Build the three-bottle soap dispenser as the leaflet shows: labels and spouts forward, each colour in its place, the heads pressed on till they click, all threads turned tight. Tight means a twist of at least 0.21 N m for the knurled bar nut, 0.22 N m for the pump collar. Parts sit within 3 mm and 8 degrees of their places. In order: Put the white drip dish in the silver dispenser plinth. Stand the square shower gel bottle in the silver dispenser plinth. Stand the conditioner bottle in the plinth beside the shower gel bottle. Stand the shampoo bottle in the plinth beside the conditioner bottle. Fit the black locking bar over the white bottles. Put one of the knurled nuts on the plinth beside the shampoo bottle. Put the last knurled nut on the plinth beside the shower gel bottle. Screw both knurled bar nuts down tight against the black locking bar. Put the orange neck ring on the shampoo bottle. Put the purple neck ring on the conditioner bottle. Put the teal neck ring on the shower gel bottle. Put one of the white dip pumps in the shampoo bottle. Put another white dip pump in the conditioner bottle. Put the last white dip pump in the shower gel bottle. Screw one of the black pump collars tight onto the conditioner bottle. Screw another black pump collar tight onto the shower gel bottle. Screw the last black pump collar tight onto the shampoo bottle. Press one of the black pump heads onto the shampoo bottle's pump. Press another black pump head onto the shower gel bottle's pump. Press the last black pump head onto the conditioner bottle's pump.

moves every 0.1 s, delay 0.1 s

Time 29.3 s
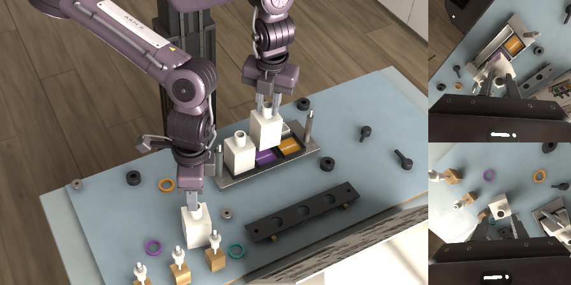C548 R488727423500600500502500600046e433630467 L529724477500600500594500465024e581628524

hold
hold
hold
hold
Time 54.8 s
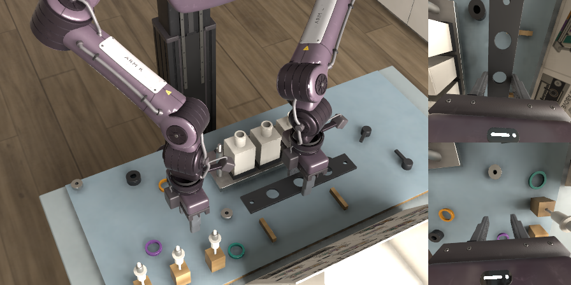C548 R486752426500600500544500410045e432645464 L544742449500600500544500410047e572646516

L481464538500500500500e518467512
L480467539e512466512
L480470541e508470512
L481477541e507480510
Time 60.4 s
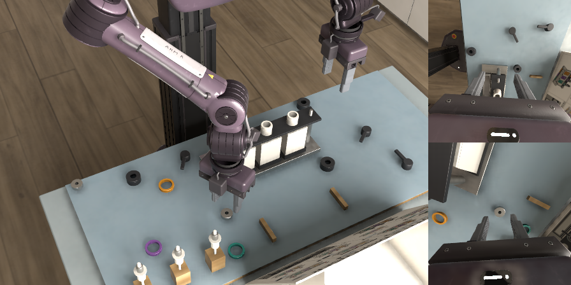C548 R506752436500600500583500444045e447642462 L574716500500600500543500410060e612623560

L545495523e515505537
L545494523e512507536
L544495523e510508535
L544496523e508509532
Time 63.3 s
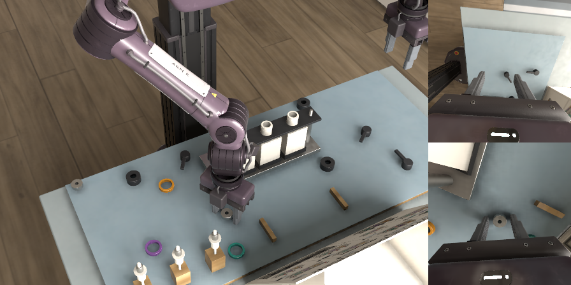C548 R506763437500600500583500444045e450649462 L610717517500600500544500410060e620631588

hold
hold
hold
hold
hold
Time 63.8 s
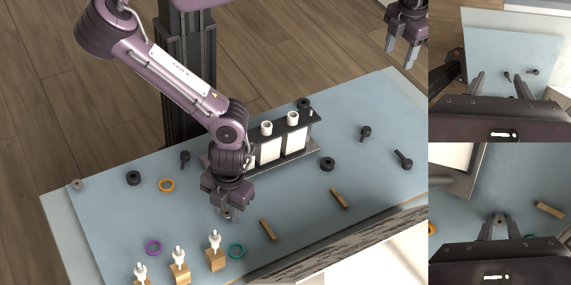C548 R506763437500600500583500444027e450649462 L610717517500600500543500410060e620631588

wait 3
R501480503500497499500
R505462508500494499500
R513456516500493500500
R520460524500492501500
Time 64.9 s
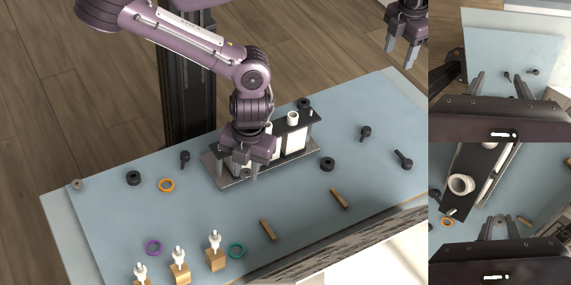C548 R520738452500600500592500461027e455634464 L610717517500600500544500410060e620631588

R531479535500491500500e529487508
R532480536500491500500
R532481537500491499500
R531482536500491499500
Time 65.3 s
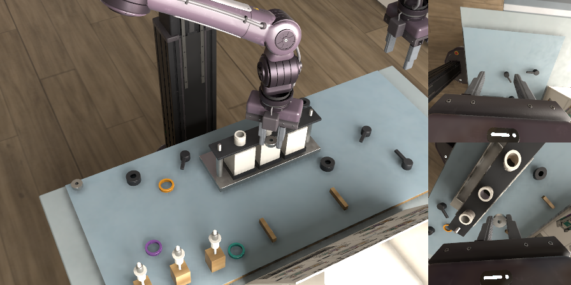C548 R534729467500600500596500474027e467629468 L610717517500600500543500410060e620631588

R531482536500492500500
R531482536500492500500
R530484534500492500500
R527489531500493500500
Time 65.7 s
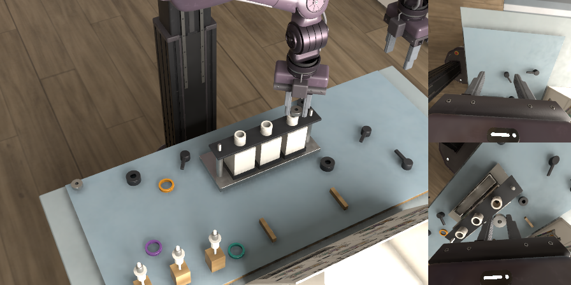C548 R549722483500600500599500486027e481626475 L610717517500600500543500410060e620631588

R518500522500495499500
R509509512500497499500
R502508504
hold
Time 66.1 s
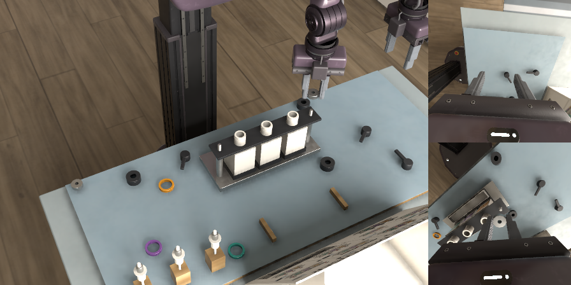C548 R556723491500600500600500493027e487627478 L610717517500600500544500410060e620631588

hold
hold
R499499501
hold
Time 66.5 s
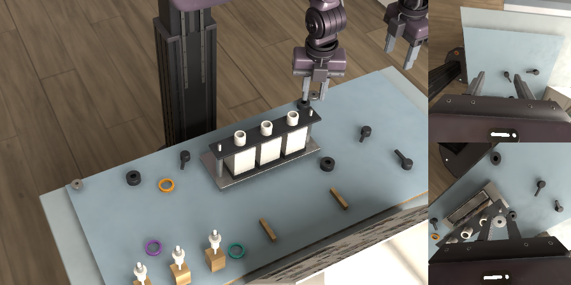C548 R556723491500600500600500493027e487627478 L610717517500600500543500410060e620631588

R499504501
R500512501
R500515501
R499514501
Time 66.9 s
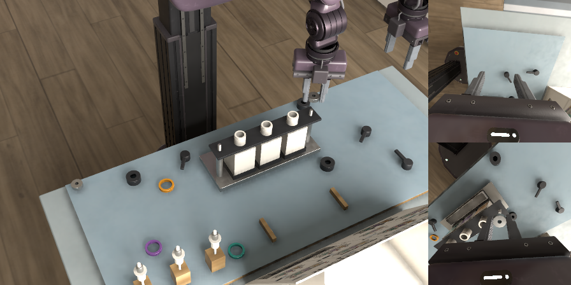C548 R557727491500600500600500493027e488630478 L610717517500600500544500410060e620631588

R498511501
R498509501
R498508501
R499507500
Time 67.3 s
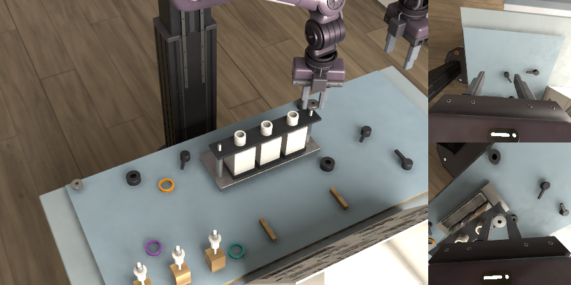C548 R557732491500600500600500493027e489632478 L610717517500600500543500410060e620631588

R499507500
R499508501
R499506501
hold
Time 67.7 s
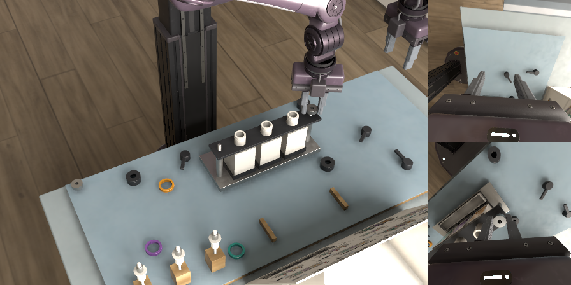C548 R557735491500600500600500493027e490634478 L610717517500600500543500410060e620631588

R499500501
hold
hold
R499500501501499500513
hold
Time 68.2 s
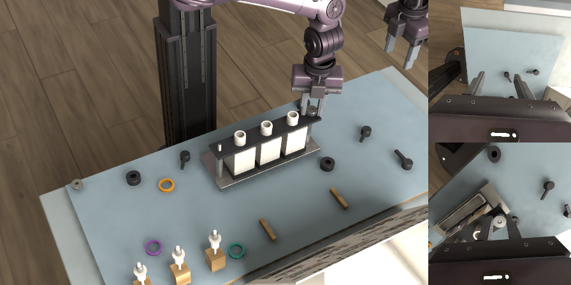C548 R557736491500600500600500493027e490634478 L610717517500600500543500410060e620631588

R499500501500500500500
hold
hold
hold
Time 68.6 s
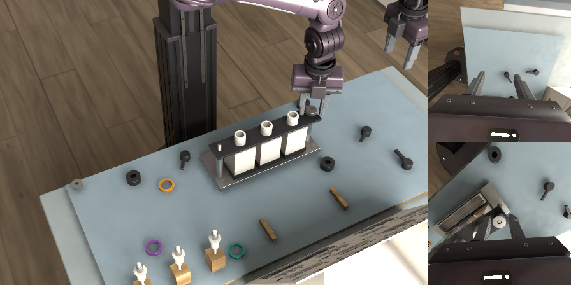C548 R557736491500600500600500493040e490634478 L610717517500600500544500410060e620631588

R496489500500502500500
R493470499500507500500
R482462497500512501500
R465469493501515502500
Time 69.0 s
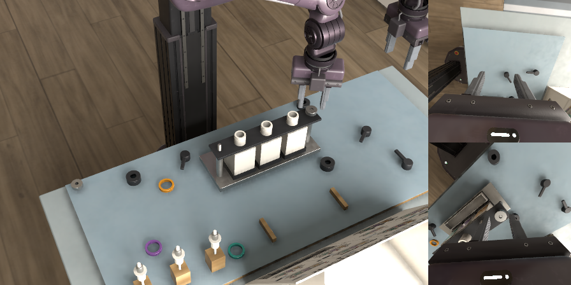C548 R554726490499600500599501483040e485629476 L610717517500600500543500410060e620631588

R454482490501517503500e465485487
R448494488500519503500e463486489
R447502488500519503500e462494488
R447507488500518503500
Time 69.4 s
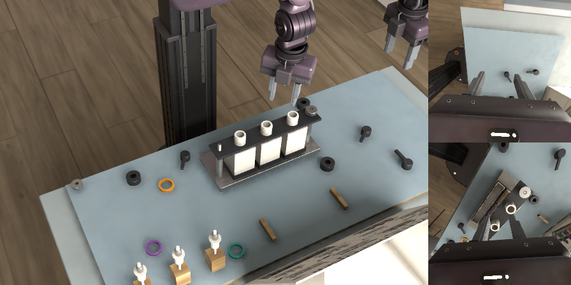C548 R532722485496600502590504457040e467624470 L610717517500600500543500410060e620631588

R447509488500518504500
R448510489500518504500
R448511489500519503503
R448511489499518503500
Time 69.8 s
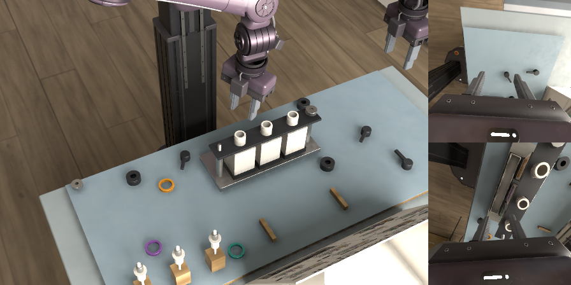C548 R510726480492600503574508434040e448627466 L610717517500600500544500410060e620631588

R447511488499518504500
R448511488499518504500
R448511488499518503504e459507506
R448510489498518503500
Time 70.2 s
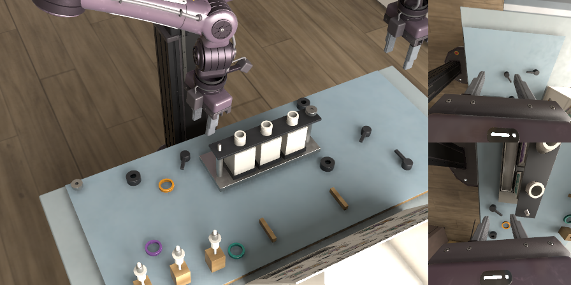C548 R487731474488599505553510416044e429631467 L610717517500600500543500410060e620631588

R448510489498518504500
R448511489498518504500
R448511488498518504500
R448511488498518504500
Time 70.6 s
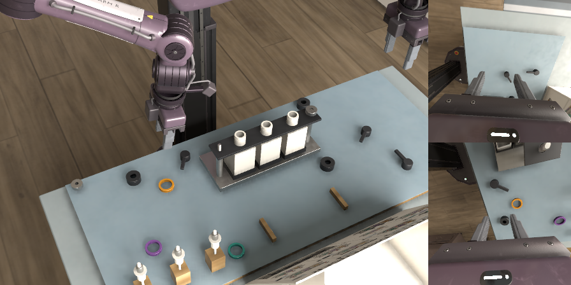C548 R464736469484599506527510404044e409637474 L610717517500600500543500410060e620631588

R449510488497518504500e467512520
R449510489497518504500
R449511489497518504500
R449511489497518504500
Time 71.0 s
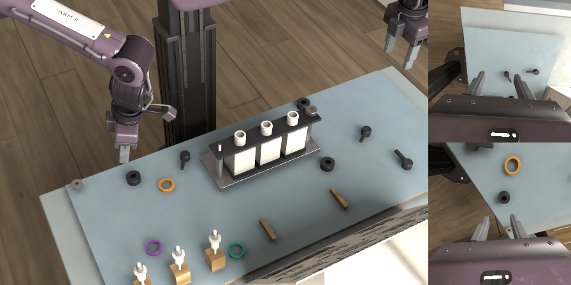C548 R442741464481598507498507400044e394644485 L610717517500600500543500410060e620631588

R450512489497517505500
R450513489496517505500
R459516491497515504500
R472519494498511503500
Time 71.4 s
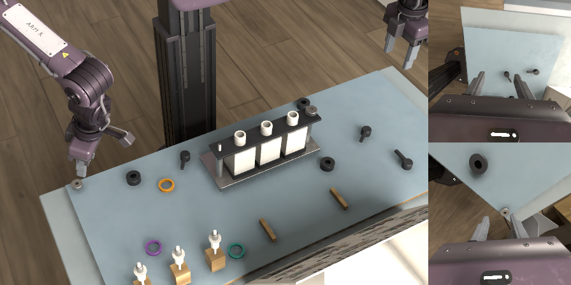C548 R421748459477597509473502404044e385651495 L609717517500600500543500410060e620631588

R485515497498506502500
R494507499
hold
hold
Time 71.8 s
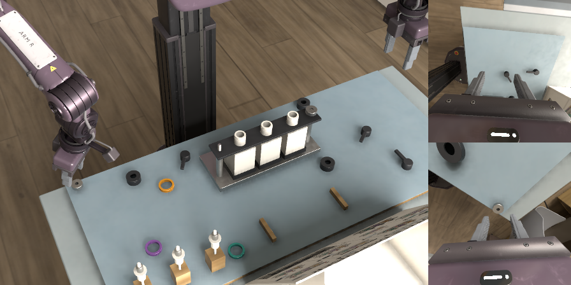C548 R417752458476597509468501405044e385652495 L610717517500600500543500410060e620631588

hold
hold
R501499501
R502499501
hold
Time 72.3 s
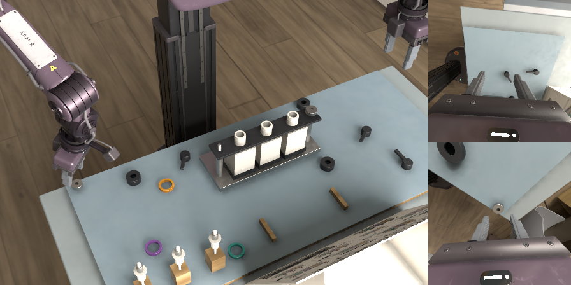C548 R417752458476597509468500405044e385652495 L609717517500600500544500410060e620631588

hold
hold
R499512503
R499524503e506502490
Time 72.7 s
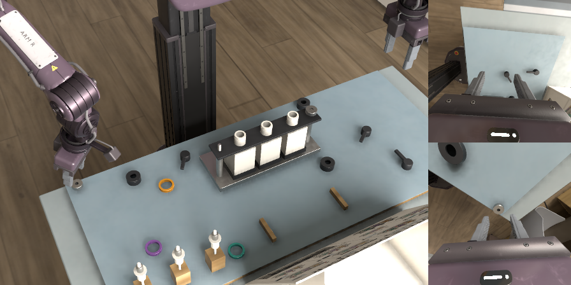C548 R418754458476597509468500405044e386652494 L610717517500600500543500410060e620631588

R500524502e507505490 Le500501498
R500517501e506504493
R500509502e504501495
R500502501499500500500
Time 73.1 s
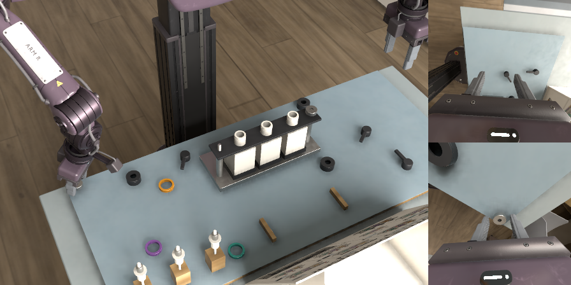C548 R418763459476597509468501405044e388653491 L610717517500600500543500410060e620631588

hold
R500499501500500500472
R500499501500500500500
hold
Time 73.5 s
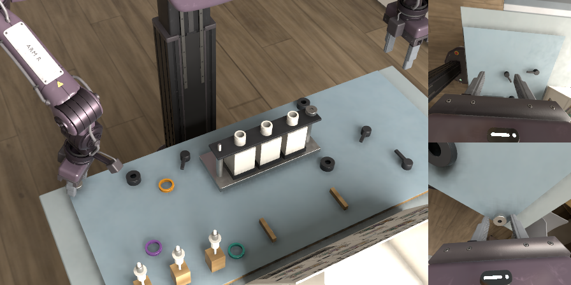C548 R417763459476597509468500405044e388653491 L610717517500600500544500410060e620631588

hold
hold
hold
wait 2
R511486497500492498500 L482500493500486500500
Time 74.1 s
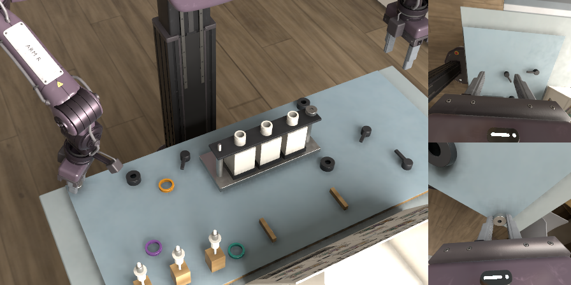C548 R417762459476597508468500405027e388653491 L610717517500600500543500410060e620631588

R524473493501483496500 L464500484500472500496
R533471489501477496500 L456500479500466500500
R540475486501474496500e514495483 L455500478499464500490e492491462
R544477487501473497500 L455501478499464501500e490491462
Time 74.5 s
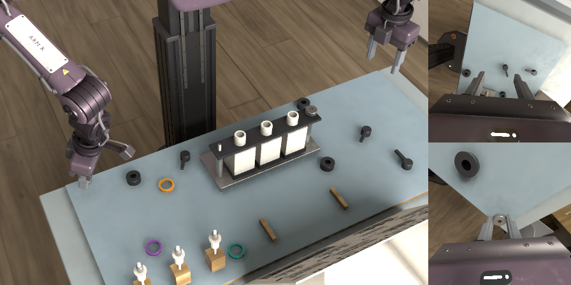C548 R429752455479598503495502400027e390651488 L594717510501600500576500435051e618628574

R545478489500473497500 L455501479500464501495
R546477491499473497500 L455501480500463501500
R546477495499473497500 L455501480499463500500e482495460
R546477499499473498500 L455502480499464500500e477491460
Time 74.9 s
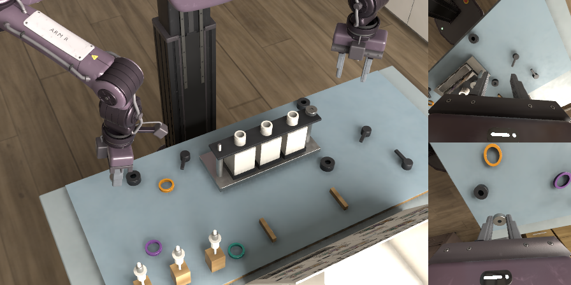C548 R449743449484599495536501407027e399647480 L574718500500600500599500485045e611626556

R545477503499473498500e527482482 L457504480499466500500e477498461
R546476507499473499500e529478484 L467510485500473501500e483508468
R546476509498473500500e532475485 L479515492500481501500e489511478
R545477513497473500500e533474488 L492511497499490501500
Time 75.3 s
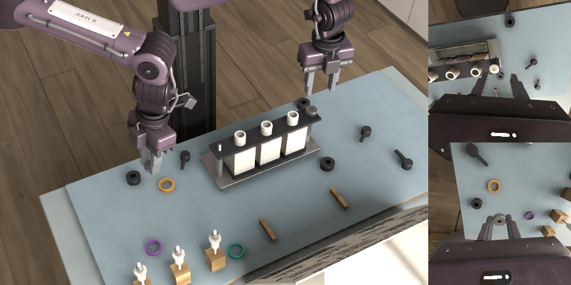C548 R469733451489599488571499429027e411638473 L557722492501600501596499529045e603627543

R544477516497473500500e533476491
R543477519497474501500e537471494
R542478520497474502500e539472496
R539481519497475502500e539472500 L500499501500500500500
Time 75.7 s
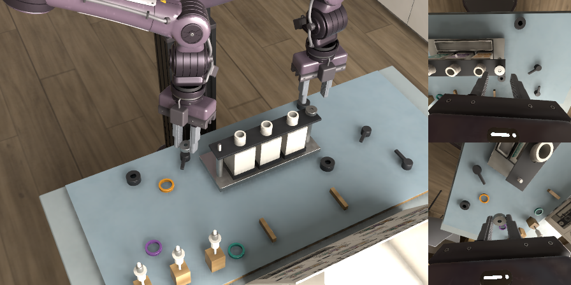C548 R488723457495598479593498464027e426626470 L557724491500600500594500535045e603628542

R535487518497478502500e537476502
R523499513497485501500
R512510507498492500500
R504510503500496500500
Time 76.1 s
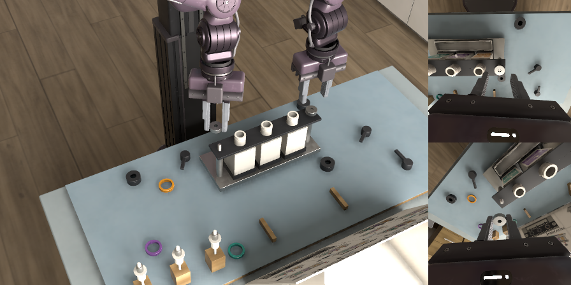C548 R501720463498597474600499491027e438620470 L557724491500600500594500535045e603628542

R500504501500499500500
hold
hold
hold
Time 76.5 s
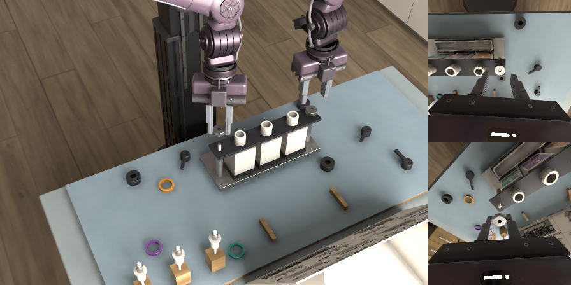C548 R502722464499597474600500493027e439621469 L556724491500600500594500535045e603628542

hold
hold
L501500501
hold
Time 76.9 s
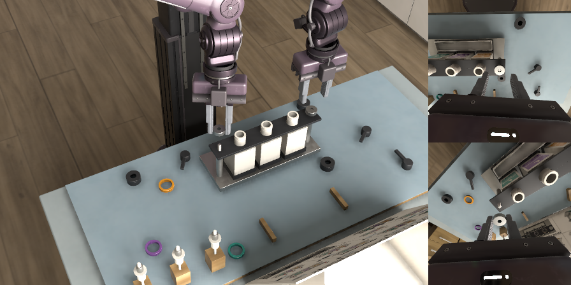C548 R502722464499597474600500493027e439621469 L557724491500600500594500535045e603628542

hold
hold
R500507501 L499513501500500500495
R501515501 L498526501500500500493
R501516501 L499527500
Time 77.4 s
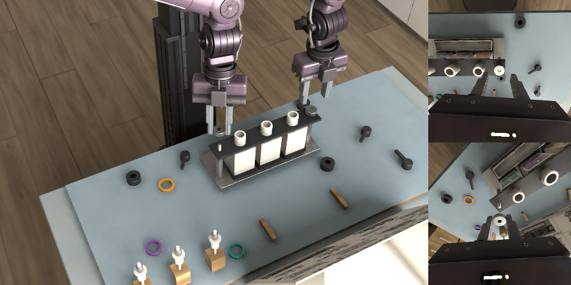C548 R502725464499597474600500493027e440623468 L557728491500600500594500535045e603631540

R500513501 L500520500
R500510502 L500510501
R499508502
R499507501
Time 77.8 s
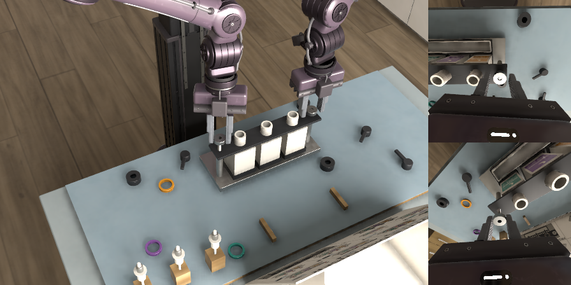C548 R502730464499597474600500493027e442625467 L557735491500600500594500535038e603634539

R500507501
R500508501
R500508501
hold
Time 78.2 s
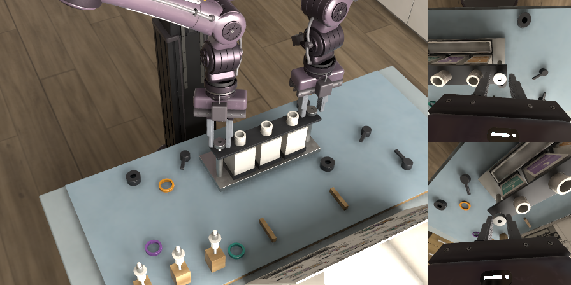C548 R502734463499597474600500493027e443627466 L557735491500600500594500535038e603634539

hold
hold
hold
L500499502500500499477
hold
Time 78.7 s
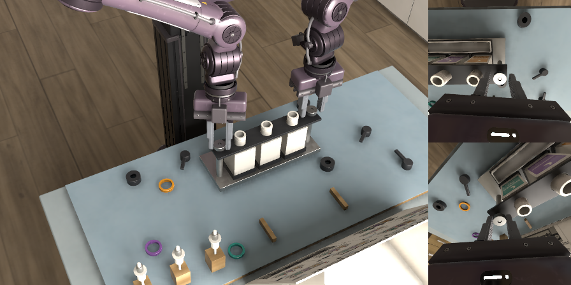C548 R502735463499597474600500493027e443627466 L557735491500600500594499535038e603634539

hold
hold
hold
hold
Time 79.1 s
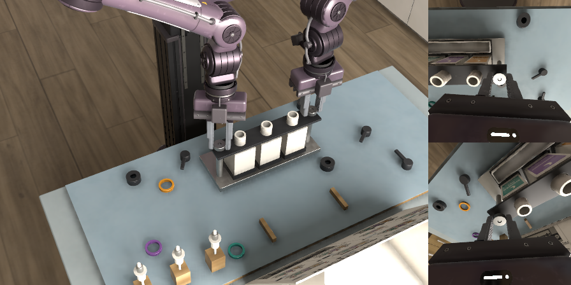C548 R502735463499597474600500493027e443627466 L557735491501600500594499535027e603634539

L500500501500512501500e498496499
L500500501500534501500
L500500501500549500500
L499500501500554500500e494489498
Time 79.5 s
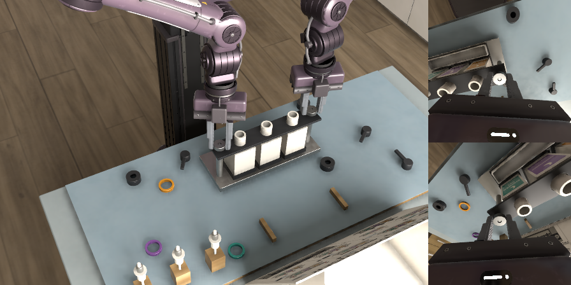C548 R502735463498597474600500493027e443627466 L557735491501600500600499491027e602631539

L499500501500554500500
L499500501500554500500e491487497
L499500501500554500500
L499500501500555500500
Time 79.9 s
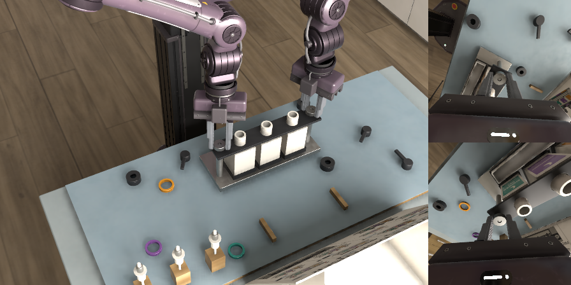C548 R502735463499597474600500493027e443627466 L557735491501600500561499421027e598625538

L498500501500555500500e496496498
L498500501500554500500
L498500502501554500500e500502498
L498500502501554500500
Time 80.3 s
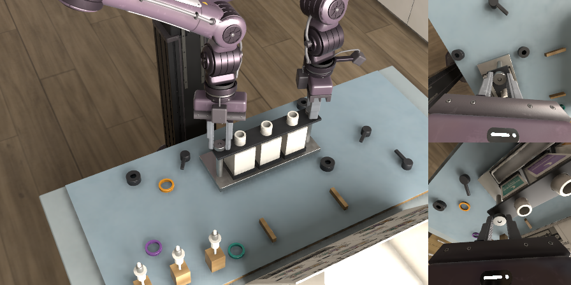C548 R502735463499597474600500493027e443627466 L557735491501600500483500401027e597623538

L498500502501554501500e499501499
L498500502501554500500
L498500502501554500500e500503498
L498500503501554500500
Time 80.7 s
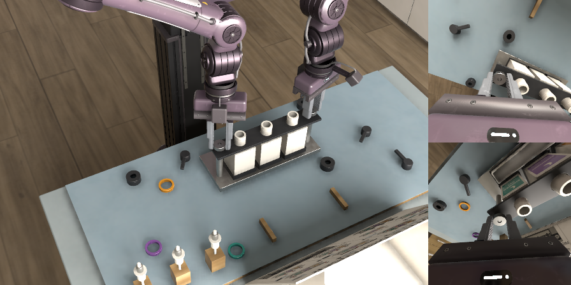C548 R502735463499597474600500493027e443627466 L557735490501600500416500445027e597623538

L499500503501555500500e501503499
L499500503501555500500
L499500503501554500500e500503498
L499500503501554500500
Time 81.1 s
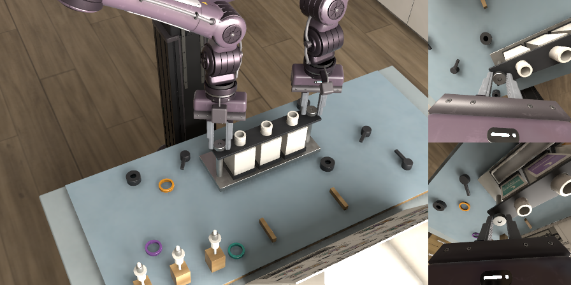C548 R502735463499597474600500493027e443627466 L557735490500600500403500525027e597623538

L499500503500554500500e501503499
L500500503500554500500
L500500503501554500500e500503498
L500500503501554499500
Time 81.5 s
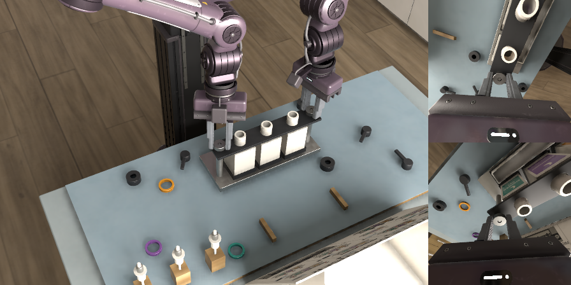C548 R502735463499597474600500493027e443627466 L557735491500600500453500588027e597623538

L500500502500554500500e501503499
L500500502501554500500e501503499
L500500502501554500500
L500500502500555500500
